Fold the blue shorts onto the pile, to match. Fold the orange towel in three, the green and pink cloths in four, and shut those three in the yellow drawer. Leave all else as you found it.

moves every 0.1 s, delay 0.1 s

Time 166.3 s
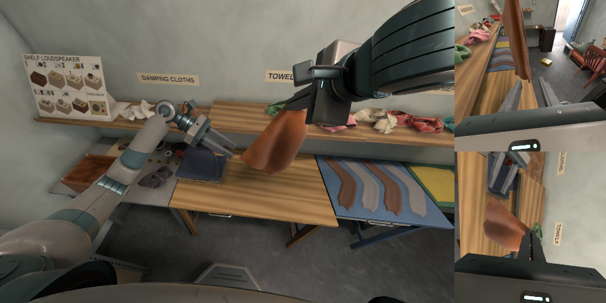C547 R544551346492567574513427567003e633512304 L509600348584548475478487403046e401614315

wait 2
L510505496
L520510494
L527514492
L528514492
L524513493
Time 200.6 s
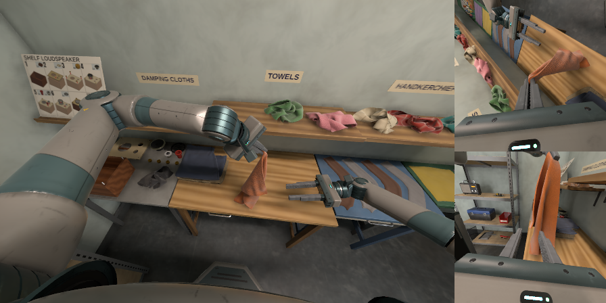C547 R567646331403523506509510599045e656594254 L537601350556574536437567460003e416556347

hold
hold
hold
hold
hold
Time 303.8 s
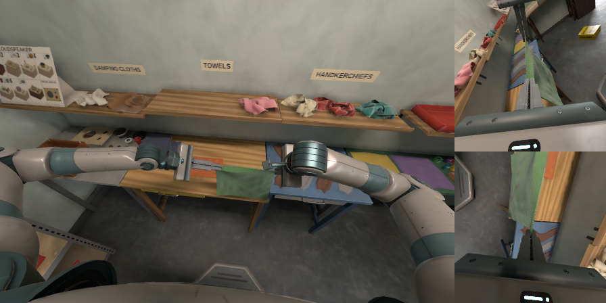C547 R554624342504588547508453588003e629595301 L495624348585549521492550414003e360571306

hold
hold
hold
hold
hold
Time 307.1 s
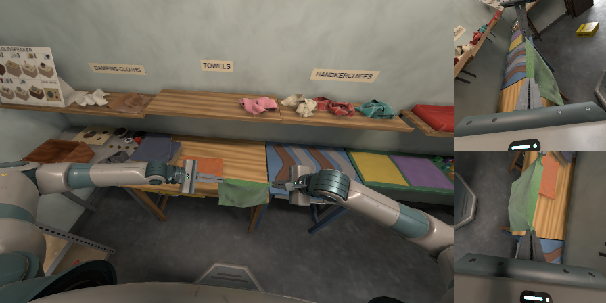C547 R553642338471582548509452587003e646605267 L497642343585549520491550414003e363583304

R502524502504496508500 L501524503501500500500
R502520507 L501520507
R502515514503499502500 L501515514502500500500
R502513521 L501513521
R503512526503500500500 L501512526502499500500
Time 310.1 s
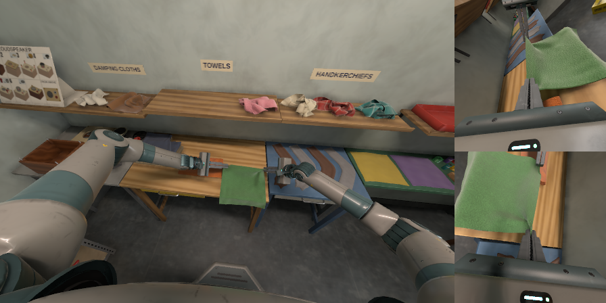C547 R558680385460572556508441581003e631616277 L502680391585546525492559419003e405583336

hold
hold
hold
L499499499
hold
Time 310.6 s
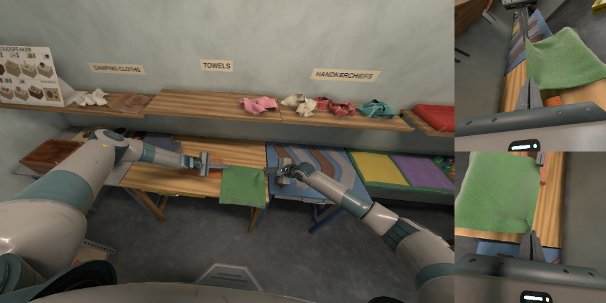C547 R558680385460572556508442581003e631616277 L502680391585546525492559419003e405583336

hold
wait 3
R501505508 L500505508
R502510517 L501511516
R502513521 L501514519e525515503
R502511520 L502512517e521516501
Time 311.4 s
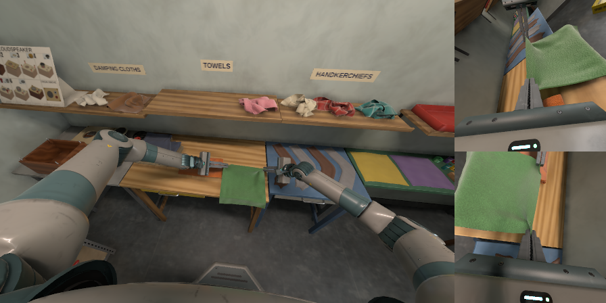C547 R559682389460572556508442581003e630616279 L503682394585546525492559419003e407584337

R502508513 L500508511e514513499
L499504505e508508499
R499498497502501499500 L499499497502499500500e499505497
R499493489504501499500 L498494490503499500500e488502495
R498489480505500499500 L497489483504500500500
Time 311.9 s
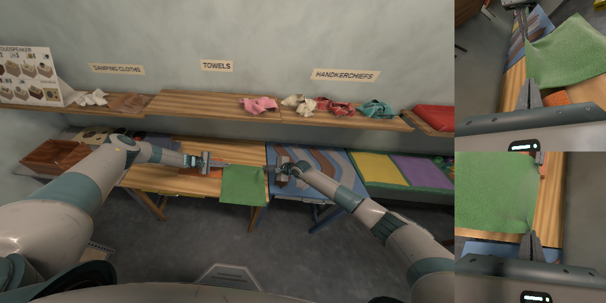C547 R559685392460572557508441580003e627616282 L503685397585546525492559420003e412589337

R498486474505500500500 L496486477505500500500
R497485473505500500500e512504476 L497486474505500499500
R497487473505500500500e511504476 L497486474506500499500
R497489475506500500500e509505477 L497488475506500499500
R497490475506500499500 L496489476506500499500
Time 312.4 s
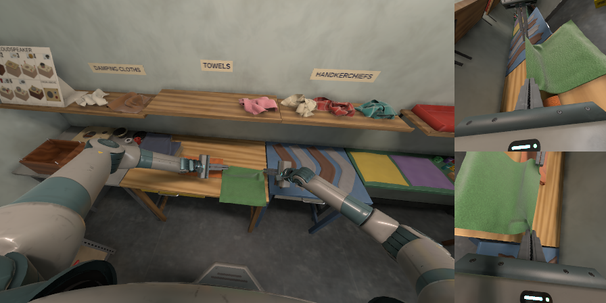C547 R558681383461568561508436576003e631618273 L502681389585544528492564424003e401589332

R497491476506500499500 L496490476506500499500
R498491477505500499500 L497491476505500499500
R499494483504500500500 L497493482504500500500
hold
hold
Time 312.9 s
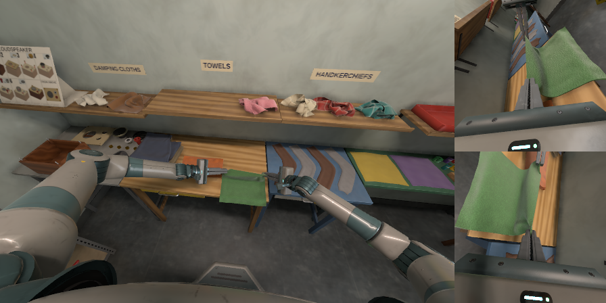C547 R557678375461565566508431572003e634621264 L501678381585542531493569428003e391593325

R500499498
R500499499
hold
R499499494501500500500 L499500494501500500500
R498500486503499500500 L497501485503500500500
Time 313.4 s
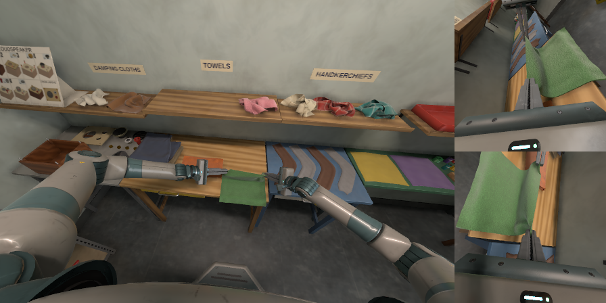C547 R557678374461564566508431572003e634621262 L501677380586541531492569428003e390593324

R497502479505499500500 L496503478504500499500
R496503475506498501500e498512470 L495504473505500499500
R496505473506498501500e494516465 L495505472506499499500
R496507473506498501500e490518463 L495507473506499499500
R497509474506499501500e488519461 L496508473506500499500
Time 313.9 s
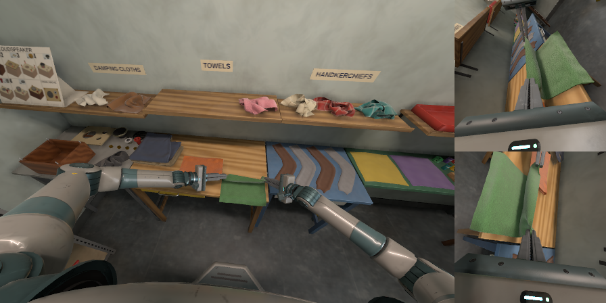C547 R556679366459560569507426567003e633626251 L500680371586539534493574433003e383602314

R498510474505499501500e486519461 L496510474505500499500
R498512474505500500500e484518461 L497512474505500499500
R498513474505499500500e483517462 L497514474504500500500
R498515475505500500500e481516463 L497515475505500500500
R498516477505499500500e481515465 L497516476505499500500
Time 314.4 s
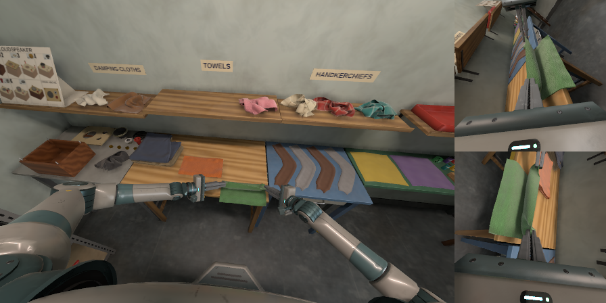C547 R555684357458555572506423563003e629632239 L499684362586536535493577437003e381609305

R498516479504500500500e481514469 L497516479
R499515482503500500500e482512473 L497515481503499500500
R499514484502500500500e484510477 L498514484
R499514486502500500500e486508481 L498514485502500500500
R499514487502500500500e488506484 L498514487
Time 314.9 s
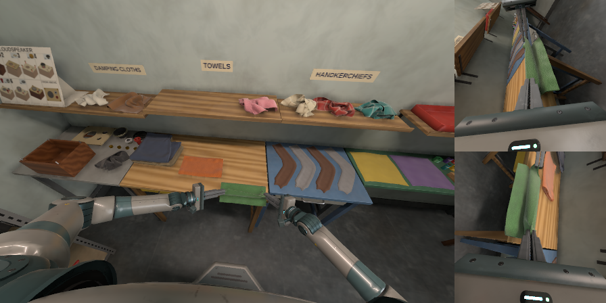C547 R554690350457552574506420560003e622637227 L498690354586535537494580440003e380616296

R499513488e489505487 L498513488
R500511491 L499510491501500500500
L499506494501500500500
L499503497
hold
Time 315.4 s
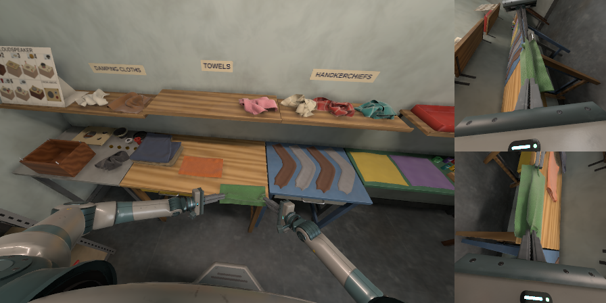C547 R554695346457551575506419559003e618639222 L498695351586534538494581441003e381619293

hold
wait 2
R500500495 L499501494504500500500
R500501492e495502492 L498503489508500499500
R500501491e493503489 L497504487511500499500
R500500492501500500500 L497503489512499499513
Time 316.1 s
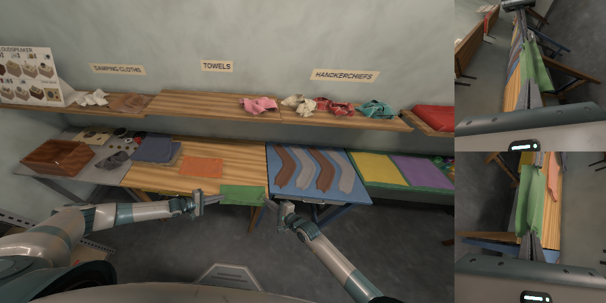C547 R554696345457551574506420559003e618639220 L498696349586533538494582444003e381620291

L498502493510499499500
L499501496
hold
L501499499501500500515
hold
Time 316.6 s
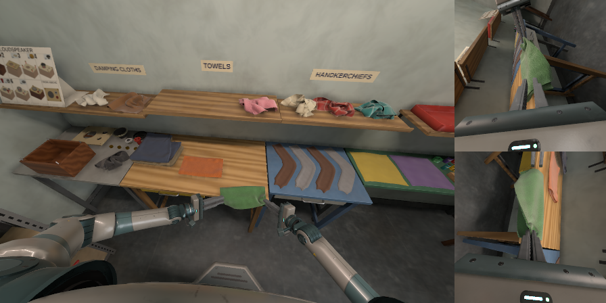C547 R554696344457551575506419559003e616639218 L497697347587527542495588453016e382625285

R499499499 L500499498
L496499497
L491499495
L484498492
L479498489
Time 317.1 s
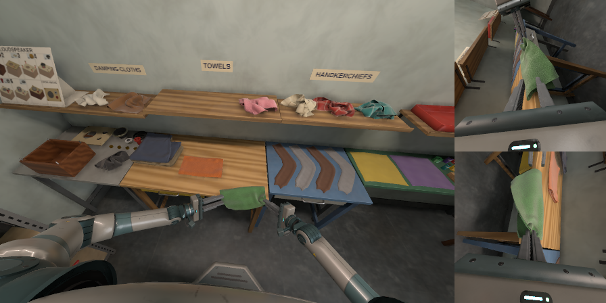C547 R554696344457551575506419559003e616639218 L496697346587527542495588454031e381625284

L477498489e485488497
L479497491499499500504e486489497
L482495495495495500500e486493490
L487491498491491500504
L489486499488487500500
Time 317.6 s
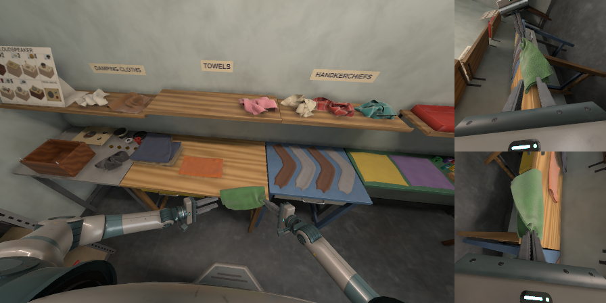C547 R554696344457551575506419559003e616640218 L488696343585528544496587451037e374621280

L491481499486486500500
L493478499485485500500
L494477500485485499504
L495480500486485499500
L494484500486485500500
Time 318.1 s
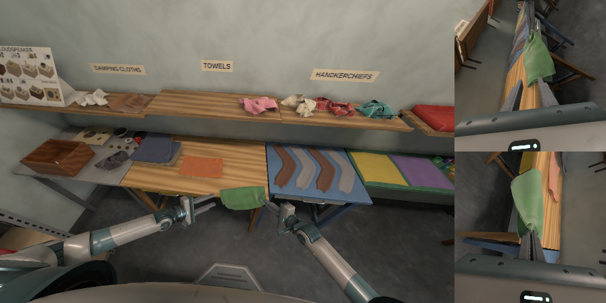C547 R554696344457551575506419559003e616639218 L485689343577537552506577437041e373626263

L495489500485484500500
L495494501485483501500
L496497502484482500500
L497499502484482501500
L499499502484482500500
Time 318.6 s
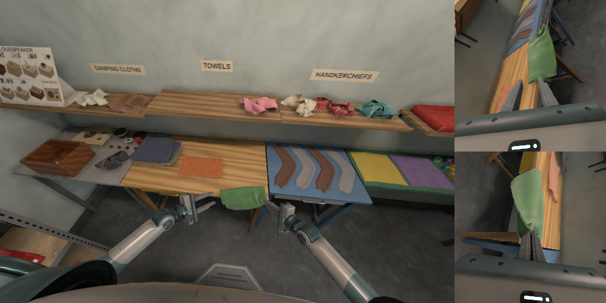C547 R554696344457551575506419559003e616639219 L484685344566548558520563425041e389639238

L500499502484482501500
L500499503484482500500
L500498503484483500503
L501498503484483500500
L501498504484483501500
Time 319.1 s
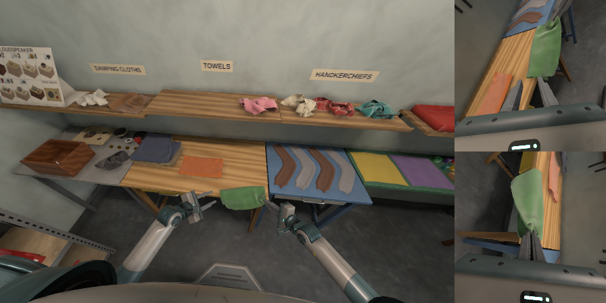C547 R554696344457551575506419559003e616640219 L483685345552561560539545420044e409648229

L501498504484483501500
L501499504484483501500
L502498504484483500500
L503498505484483500500
L503498505484483500500
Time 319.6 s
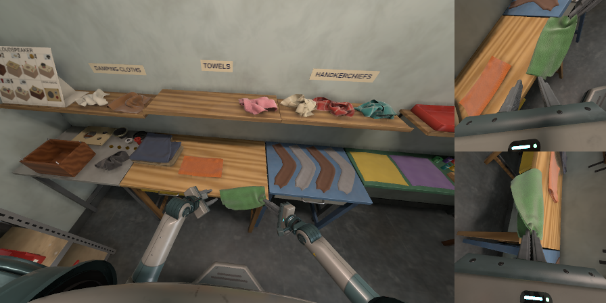C547 R554696344457551575506419559003e616639219 L484684347537576554559526424044e432654234

L503499506484484500500
L503499506484484500500e545502528
L504499506483484501503
L505499506483483501500
L505499506483483501500
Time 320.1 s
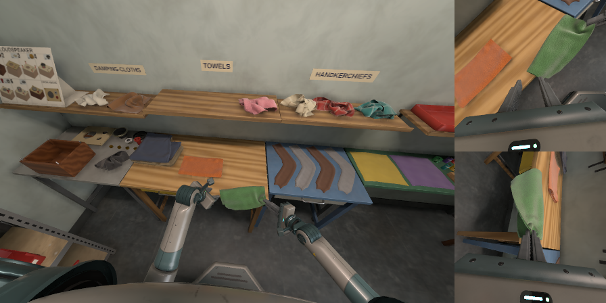C547 R554696344457551575506419559003e616639218 L485684349527585545574511433047e445655242

L505498507484483500500
L506499507484484500500
L507498507484484500500e526493538
L507499507484484500500e516492541
L508499507484483500500e508492543
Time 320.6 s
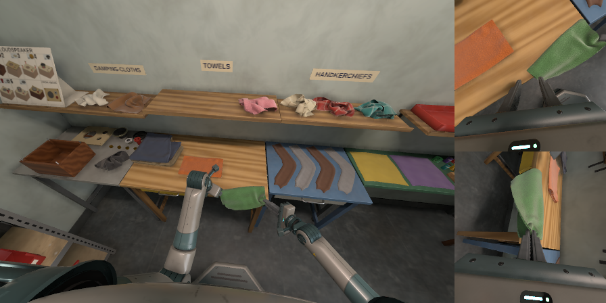C547 R554696344457551575506419559003e615639218 L488684352518594528588497453047e461652258

L508499508484483500500e504491544
L509499508484483500500e503489544
L509498508483484500500e503488544
L510498508483484500500e503486543
L510498508484484500500e503486541
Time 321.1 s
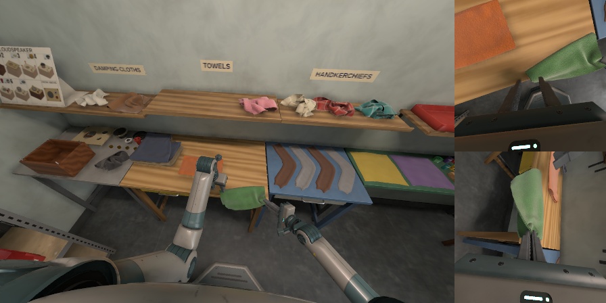C547 R554696344457551575506419559003e616639218 L491684355514598512596490473047e462649271

L507499506488488500500e502489530
L504499503
L501499501
hold
hold
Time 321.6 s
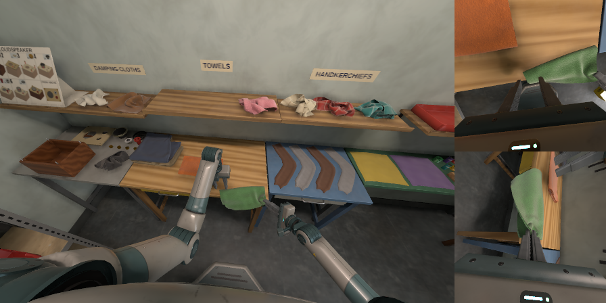C547 R553696343457551575506419559003e615639218 L494684358513599498599487490047e463645282

hold
hold
hold
R498499500
hold
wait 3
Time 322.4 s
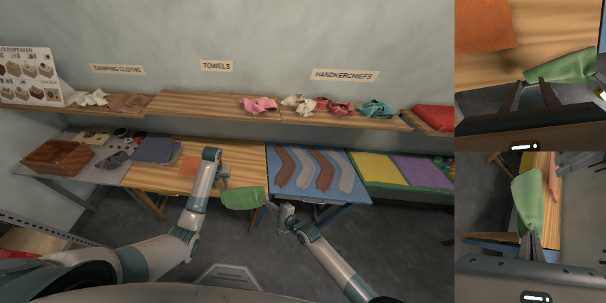C547 R553696344457551575506419559003e615640218 L494684358513599498599487490047e463645282

L506507498500497502500e499500500
L513514498500494505496e500500501
L517520497501491507500e504499500
L517520497501490508500e504498502
L515519497501489508500e502498504
L511518498500490507500e498498507
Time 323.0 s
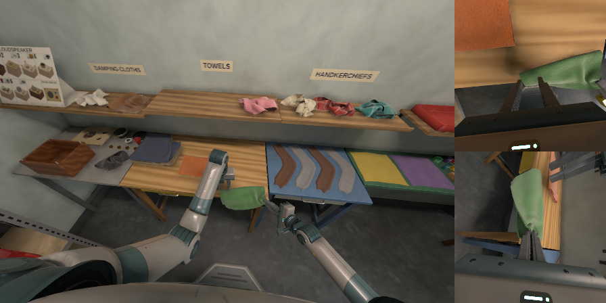C547 R553696344457551575506419559003e615640218 L499689357507600499600493497043e463645282

L507517499500492505500e497498506
L504516499500496502497
L502514499
L501513499
L501510499
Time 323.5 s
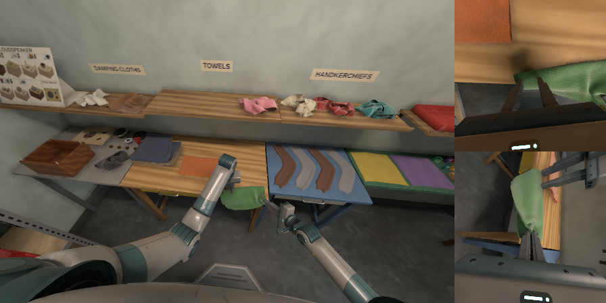C547 R553696344457551575506419559003e615640218 L502696357500600499600500507040e463645284

L500508499
L500504500500502500500
L500502501500504500500
L500500503500506500500
L500500504501507500500
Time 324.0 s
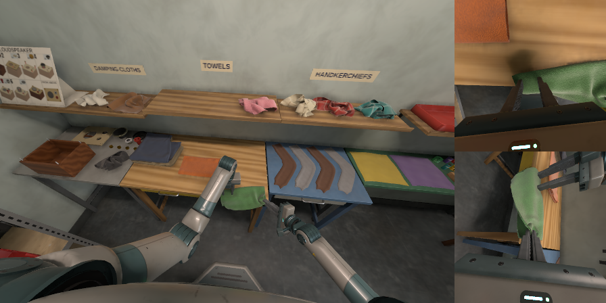C547 R553696344457551575506419559003e615640218 L503700357500600499600500505040e463645284

L500500507501508500500
L500500508500507500500
L500500510500507500500
L500500512500507500500
L500500514500507500500
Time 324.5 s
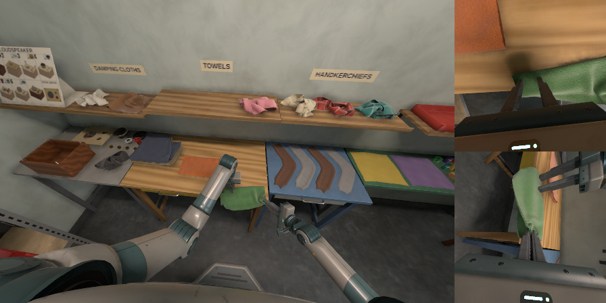C547 R553696344457551575506419559003e615640218 L503700360499600500600500495040e462643288

L500499515500507499500
L500500516500507499500
L501499518501507499500
L501500519501507500500
L501499518501507500500
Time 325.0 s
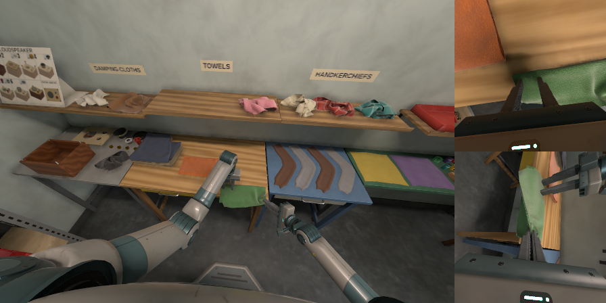C547 R553696344457551575506419559003e615640218 L504700366500600499599500486040e461641293

L501499514
L500500508500503500500
hold
hold
hold
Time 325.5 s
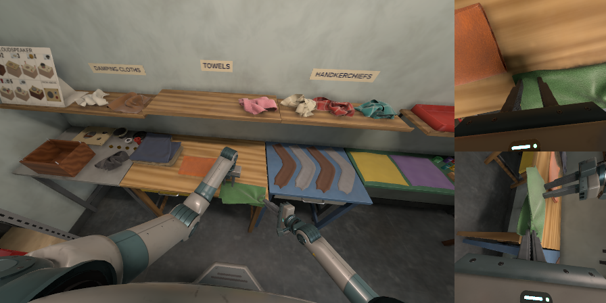C547 R553696344457551575506419559003e615640218 L504700371500600499598500480040e462638298

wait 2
R499499500501500500513
R500496501
R500494503500500500517e496503501
R500492505e496503502
R499492505e496502503
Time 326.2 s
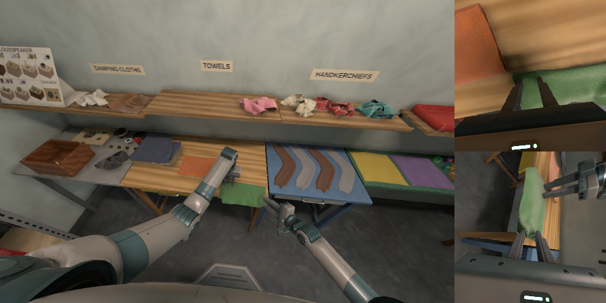C547 R553695344457550575506419558028e615640218 L504700371500600500598500479040e462638298

R502493502e501499502
R505494499e506497500
R511496495e511494498
R515497492e516490496
R519498490e520487495
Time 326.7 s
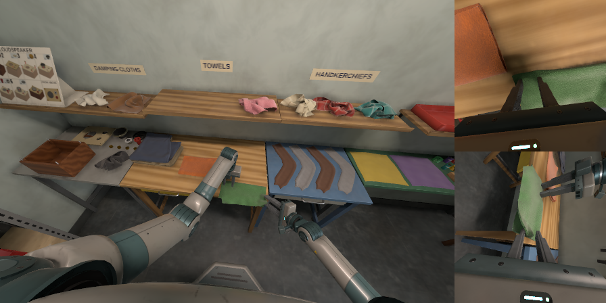C547 R556693345457551575506419559028e617639218 L504700371500600500598500479040e462638298

R522497487e524483493
R527493482e529478488 L499500500
R532487475e534472483 L500500501
R536481470e538465478 L500499503500499500500
R537478466e540460476 L500499504
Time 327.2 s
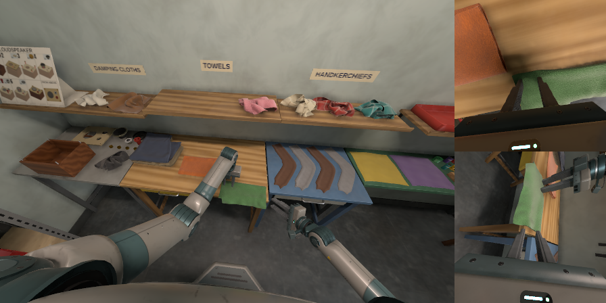C547 R565691339457551575506419559028e625632214 L504700371500600499598500479040e462638298

R536477468e538459477 L500499505501498500500
R532478470e535459480 L499500505
R529478474e531461484 L499500505
R526479476e528462486 L499500505500499499500
R523480478e525464488 L500500505500499499500
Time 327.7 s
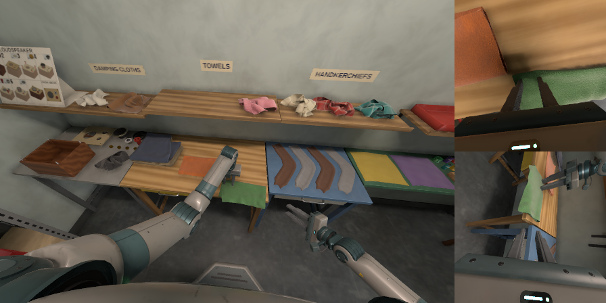C547 R579683327457551575506419559028e639617205 L504699373499600500598501481040e462637300

R520481481e522467490 L500500504
R513486487e515476494 L500500502500499500500
Re509486498 L499500501
R502496497
hold
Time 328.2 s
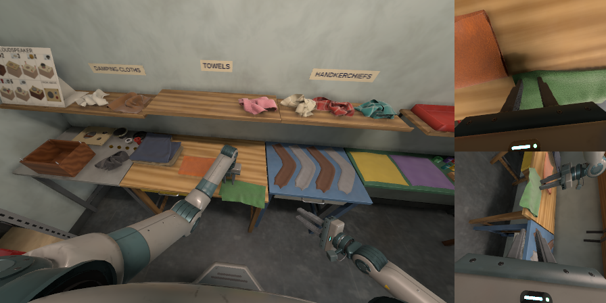C547 R586677321457551575506419559028e646606201 L504700375500600499598500482040e463636301

hold
hold
L499492499502501501500
L499486499503502502500
L499480498504502502500
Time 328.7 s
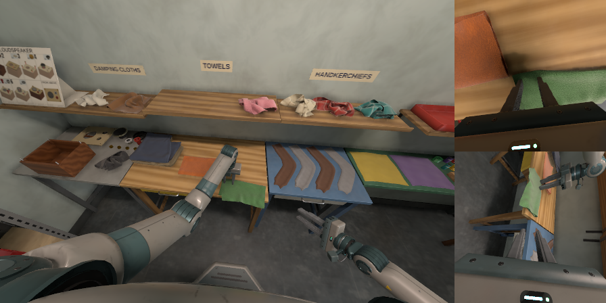C547 R587677321457551575506419559028e647605201 L504699375499600500598501482040e463636301

L499479497504503503500
L498479495506506505500
L498480493510509508500
L497480488512511510500
L497480484514512511500
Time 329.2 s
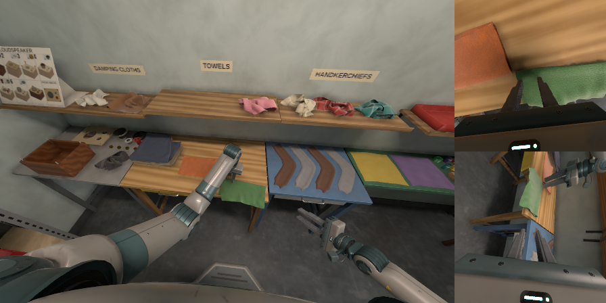C547 R587677321457551575506419559028e647605201 L504690373492599511596511474040e461639297

L496480479514512512500
L496481477514513512503
L496482474514513511500
L495483473514513511500
L495485472513512511500
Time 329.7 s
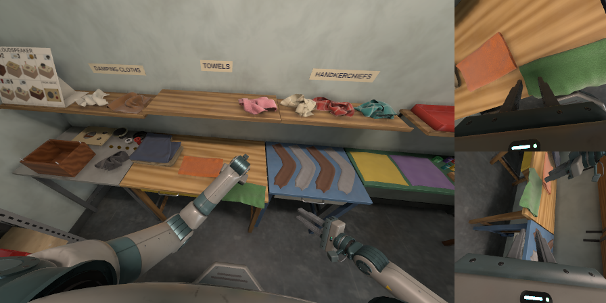C547 R587677321457551575506419559028e647605201 L503684366481593531588530463043e456643290

L495487473513512512500
L495490474514512512500
L496494475514512512500
L496497477514513511500
L497499478514513511500
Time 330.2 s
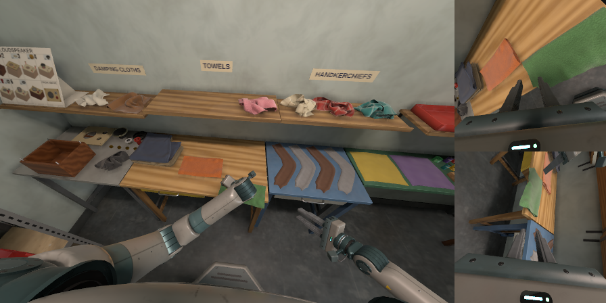C547 R587677321457551575506419559028e647605201 L501679356474582552575551457043e447647283

L497501479514513512500
L497503479515513512500e477503490
L497505479515513512500
R499499499 L496507479515513512503
L497508479514513512500
